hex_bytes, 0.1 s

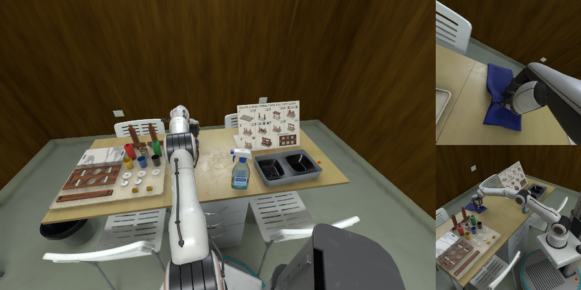R -210 724 955, 0 100 -1, 14 1 99, 0, tips 21 54 177, 30 76 179, 6 75 178, -18 70 173, -39 73 155. Base. Head -68 39. Camera 754, 0 64 77, 100 0 0

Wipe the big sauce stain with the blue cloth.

800800800800800800FFF800800800800800800800800800800800800800800800800800800800800
